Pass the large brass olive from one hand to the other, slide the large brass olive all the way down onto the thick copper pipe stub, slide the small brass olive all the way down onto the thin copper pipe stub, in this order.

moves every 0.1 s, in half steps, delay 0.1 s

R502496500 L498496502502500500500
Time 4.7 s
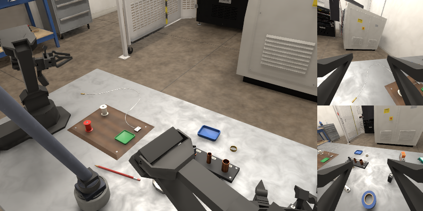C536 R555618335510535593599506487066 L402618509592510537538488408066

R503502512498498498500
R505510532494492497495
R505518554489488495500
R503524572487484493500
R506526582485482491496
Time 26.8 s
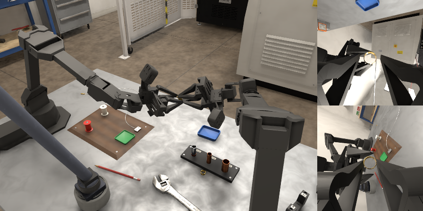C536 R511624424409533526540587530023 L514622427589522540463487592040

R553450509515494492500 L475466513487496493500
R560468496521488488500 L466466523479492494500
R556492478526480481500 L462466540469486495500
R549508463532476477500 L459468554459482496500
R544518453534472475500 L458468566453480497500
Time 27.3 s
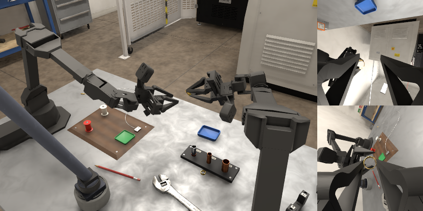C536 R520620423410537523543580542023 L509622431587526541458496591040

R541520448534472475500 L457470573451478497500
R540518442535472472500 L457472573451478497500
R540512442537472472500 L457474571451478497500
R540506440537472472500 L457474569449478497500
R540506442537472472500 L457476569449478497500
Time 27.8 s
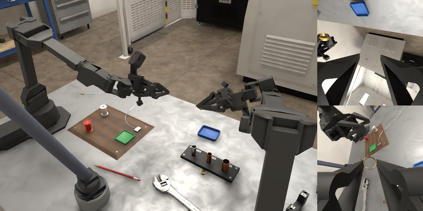C536 R528629413414548514544560567023 L501622444580541544445522580040

R540506442537472472500 L457476569449478497500
R541508444537472470500 L457478569451478497500
R541510444537472470500 L456480567451478497500
R541512446537472470500 L458480566452480499500
R541514448537474470500 L458480564452480499500
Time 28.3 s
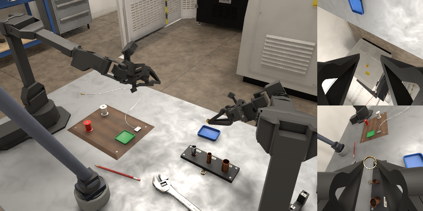C536 R535635403420559509537537585023 L494622456573554541434543562040

R543514448537474472500 L458480564451480497500
R543516450537474472500 L456480563451478497500
R542518454535476472500 L461480556455480496500
R534522460530480475500 L467480548461482496500
R525522471524486482500 L477480534471488495500
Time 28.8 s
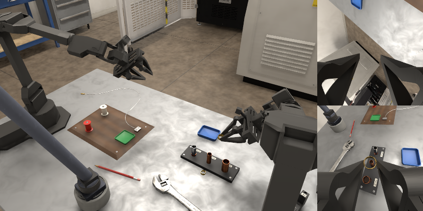C536 R543642393430570509523510597023 L486623469566568532426556536040

R516522482517492488500 L486480517481492494500
R509514491
R506502497508500495500
hold
hold
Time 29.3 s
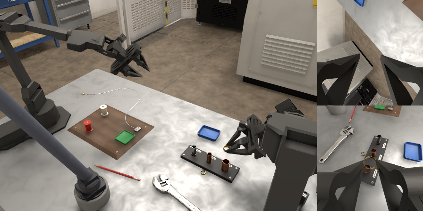C536 R546649389434574511517500599023 L483623473564572527423560524040

hold
R502490500507500493500
R502492498509500491500
R502498496511500489500
R499502494511500487500
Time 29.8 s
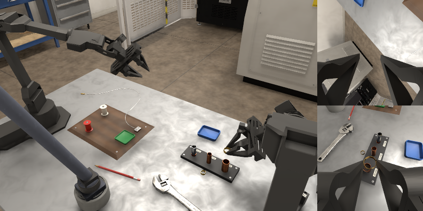C536 R547650388436576512517498599023 L483623473564572527423560524040

R499508494511498487500
R499510494509498489500
R500502496509500491500
R502492500
R502482504
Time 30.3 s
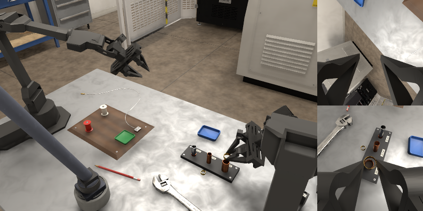C536 R547655386440579514516495599023 L483623473564572527423560524040

R503476508
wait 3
R499478510506502499500
R499478510506502501500
hold
R499480510
hold
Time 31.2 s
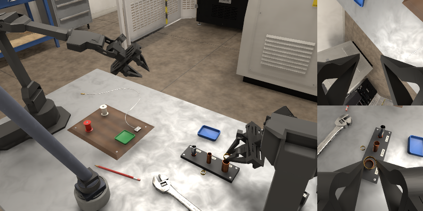C536 R546654386440578515518495598023 L483623473564572527423560524040

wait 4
R503490506504500500500
R502496504500500500500
R500502504498500502500
R500508502
R500510504498500502500
R502508504498500502500
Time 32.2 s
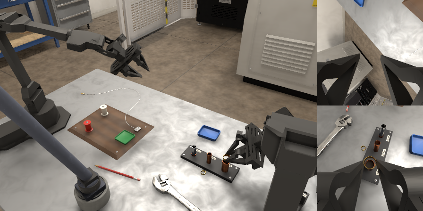C536 R546656386439578514518497598023 L483623473564572527423560524040

R502510504
R502508504498502502500
R502508504
R502508504498502502500
R500510502
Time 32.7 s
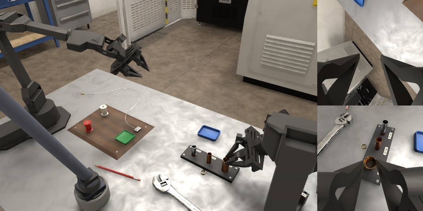C536 R546658386438577512518499598023 L483623473564572527423560524040

R500514502496500500500
hold
hold
hold
hold
R500506502
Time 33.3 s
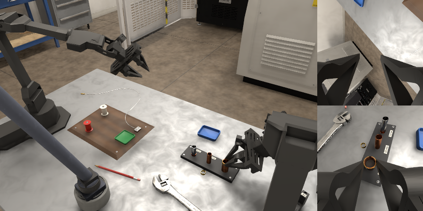C536 R546660386437577511519501598023 L483623473564572527423560524040

R500514502500500500500
R500524504502500500500
R500530504
R500530504
R502526504
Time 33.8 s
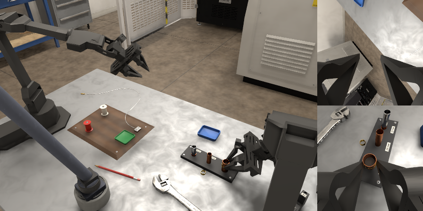C536 R546665386437577511518501598023 L483623473564572527423560524040

R502520504
R502516504
R502508504502504500500
hold
hold
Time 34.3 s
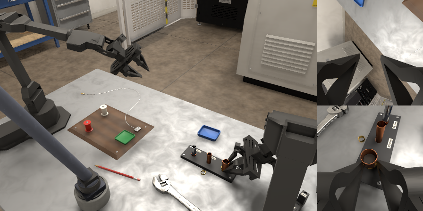C536 R546668386436576511518500598023 L483623473564572527423560524040

R502510504
R502512502498502500500
hold
R502514502
hold
hold
R502518500496502498500
R500520500
R500522500
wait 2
R500526498494502499500
R500528496
R500530496492502501500
hold
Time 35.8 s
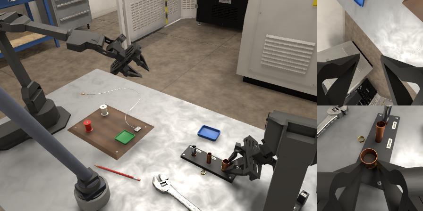C536 R546668386436576512518500598023 L483623473564572527423560524040

hold
R502522500494502499510
R502516502496502496509
R504516504498502496500
R505512508
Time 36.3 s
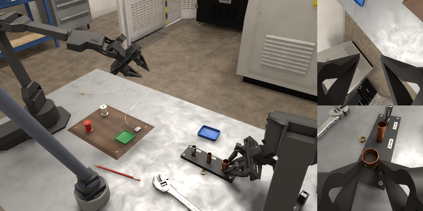C536 R546667386435575511518501598030 L483623473564572527423560524040

R505496508
R505474508502502496500
R505440510504502496500
R503404512509496493500
R501384514519482488500
R497390510526466481500
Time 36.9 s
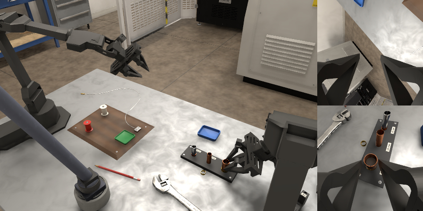C536 R546661386436576510518502598032 L483623473564572527423560524040

R491418507533442473500
R488444505541422466500
R484464504544408461500
R484474504544402461500
R486476505542402462500
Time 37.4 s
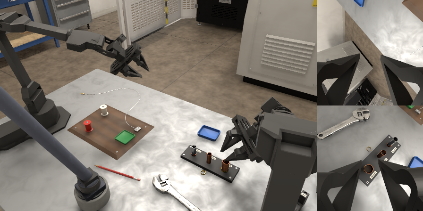C536 R543652385449586499464480591032 L483623473564572527423560524040

R489478507541402464500
R491478509537406468500
R491480509535406470500
R489478509533406473500
R489478511531406473500
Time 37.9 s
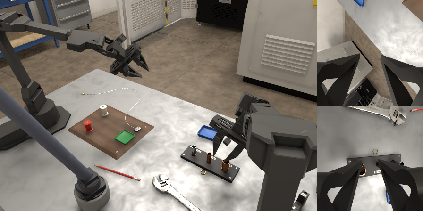C536 R541652384468595491415476547032 L483623473564572527423560524040

R487478511529406473500
R487478509527404473500
R487478507526402473500
R486480505522402476500
R486482505520402476500
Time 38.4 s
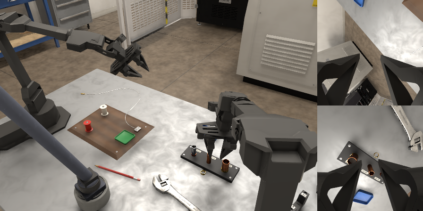C536 R538652385490599493403489479032 L483623473564572527423560524040

R488482505518402474500
R486482505518402474500
R484482506516400474500
R484482506514400475500
R485482508511400473500
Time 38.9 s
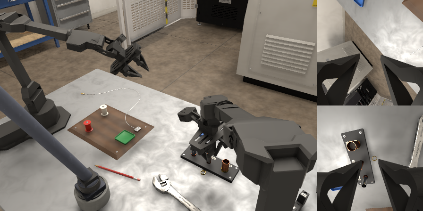C536 R535652385511599502446507416032 L483623473564572527423560524040

R485482508509400471500
R485482508509400471500
R484482506507400469500
R485480508507400469500
R485480508505400467500
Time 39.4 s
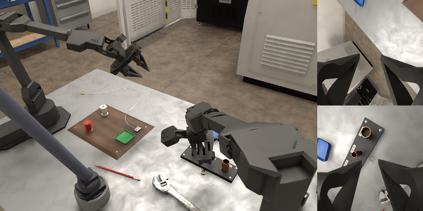C536 R532652385523596514509512401032 L483623473564572527423560524040

R483482508505402467500
R483488508505408467500
R485498508505416469500
R487516507506436477500
R491532507507456485500
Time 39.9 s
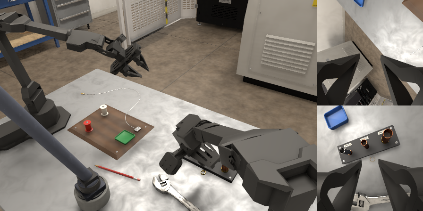C536 R529653386529591531569502428032 L483623473564572527424560524040

R495540507505476491500
R496544504504488496500
R496532502
R496516502
hold
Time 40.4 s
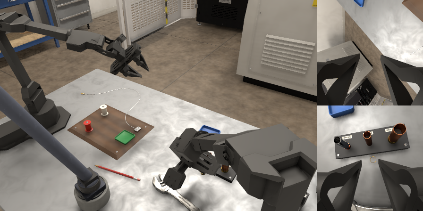C536 R528661386529589536578500438032 L483623473564572527424560524040

hold
hold
R505512506500498496500
R511526507497498492500
R515540509497498490500
R517542510497498490496
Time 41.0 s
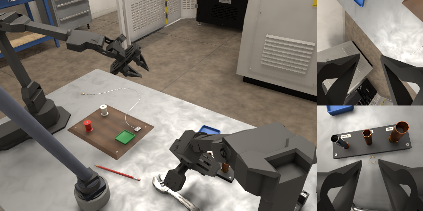C536 R529664387531588536579497438032 L483623473564572527424560524040

R513538509
R509530505
R504518504
R502508504500500500500
hold
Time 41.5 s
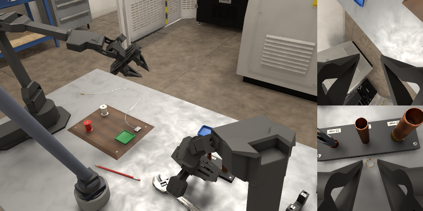C536 R531670388534587535579494439028 L483623473564572527424560524040

hold
hold
hold
R502504504500500500472
hold
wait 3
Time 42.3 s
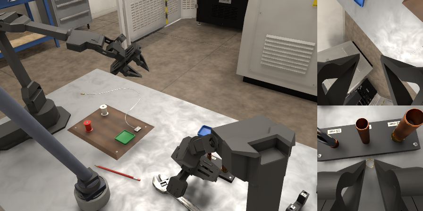C536 R531670388534587535579494439016 L483623473564572527424560524040

hold
R502494500
R500474500
R500448500
R500414504502504502500
R500390516506510503500
R502390522509518505500
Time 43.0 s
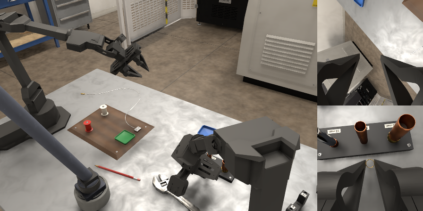C536 R531667386535588532579491440016 L483623473564572527424560524040

R505404528509528505500
R509420531509538507500
R511434535509544507500
R514444537509546507500
R514456537507546507500
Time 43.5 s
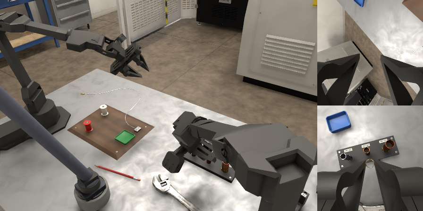C536 R532651390538588528567495426016 L483623473564572527424560524040

R511464535505544506500
R511474531505540506500
R511486527504532504500
R508498521504524504500
R506506516
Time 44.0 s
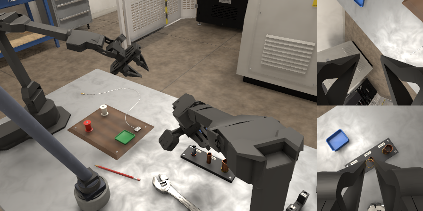C536 R535646396542589518543498410016 L483623473564572527424560524040

R501506510
hold
R499496508504502502500
hold
hold
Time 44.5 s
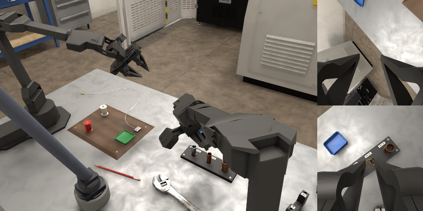C536 R535648397542589516537499407016 L483623473564572527424560524040

R503506506504500498500
R505516506503500494500
R506526503503498492500
R506526501503498492500
R504520502
R502512502502498496500
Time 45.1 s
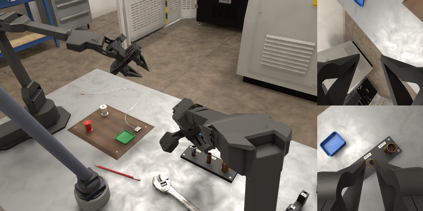C536 R536652397545588517537499407016 L483623473564572527424560524040

R500504504
hold
R501496506
hold
hold
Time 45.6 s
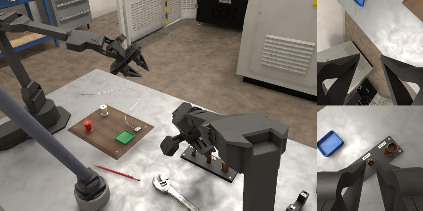C536 R537654397546587516537498407016 L483623473564572527424560524040

hold
R499498506500500500500
R499502506
R500504504500500500500
R501504506500500500500
R500506504500500500500
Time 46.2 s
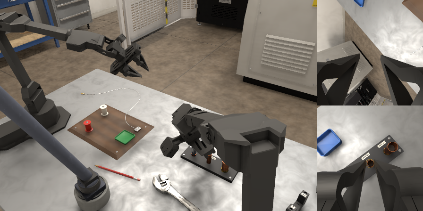C536 R537656396547587515537496407016 L483623473564572527424560524040

R500508504498500500500
R500508504498500500500
R500508504498500498500
R500508504498500498500
R500508502
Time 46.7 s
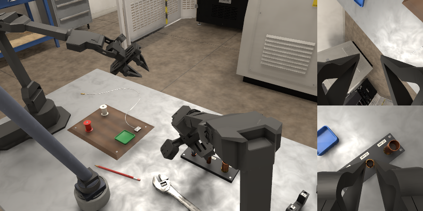C536 R537659396547587513537494407016 L483623473564572527424560524040

hold
hold
R500498502500500500500
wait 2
R500506504
R500514504
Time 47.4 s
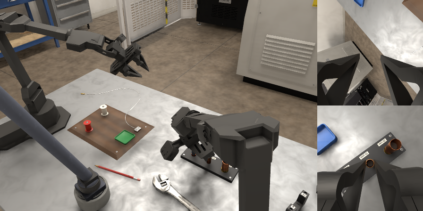C536 R537659396548587513537493408016 L483623473564572527424560524040

R500522504
R501526506
R501528506504500500500
R501526506
R501520506
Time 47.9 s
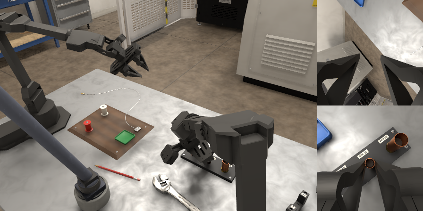C536 R537665396548587512536493407016 L483623473564572527424560524040

R500512504
R500506504502498500500
hold
hold
R500504504500498502510
R500504504500498502509
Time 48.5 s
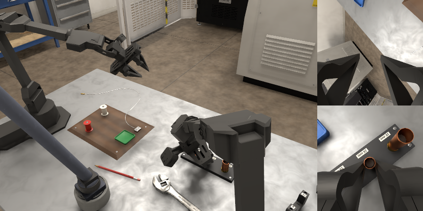C536 R537667396548587513537493407016 L483623473564572527424560524040

hold
hold
R501492506502498502500
R499470506
R499438508504500502500
R497400510508502503500
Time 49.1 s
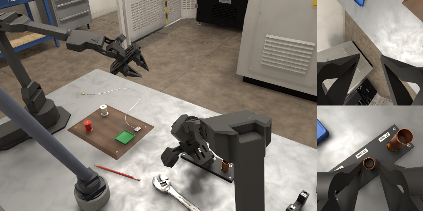C536 R537666396548587511538491408025 L483623473565572527424560524040

R495368513514500503500
R497360506516496498500
R497374492520488494507
R498396478523480488500
R499416466524470482512
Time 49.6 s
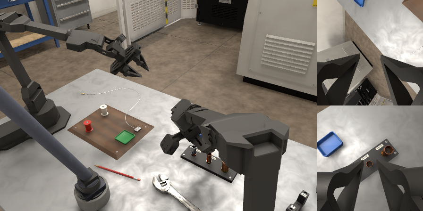C536 R537647395549586517540495408030 L483623473565572527424560524040

R502434456524466476500
R501444454526462473506
R501448454526462473500
R502452458524464476503
R500456464520468480500
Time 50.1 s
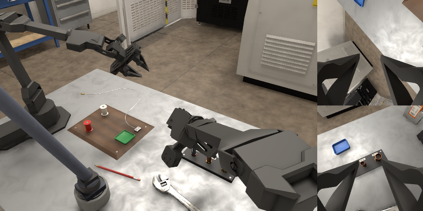C536 R537638386556573540559499420046 L483623473565572527424560524040

R501464474517478484500
R500474484511486491500
hold
hold
hold
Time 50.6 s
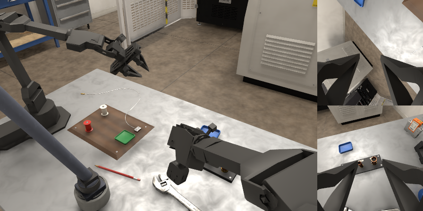C536 R538634382556565551568498427046 L483623473565572527424560524040

hold
hold
hold
hold
hold
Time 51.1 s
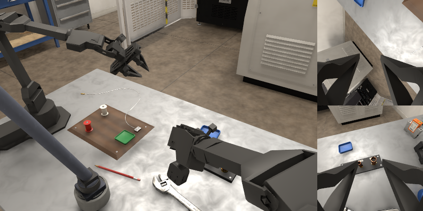C536 R538634382556565551568498427046 L483623473565572527424560524040

hold
hold
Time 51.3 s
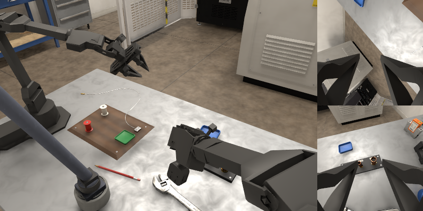C536 R538634382556565551568498427046 L483623473565572527424560524040

hold
hold
hold
hold
hold
hold
hold
hold
hold
hold
hold
hold
hold
hold
hold
hold
hold
hold
hold
hold
hold
hold
hold
hold
hold
hold
hold
hold
hold
hold
hold
hold
hold
hold
hold
hold
hold
hold
hold
hold
R498486504
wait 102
done
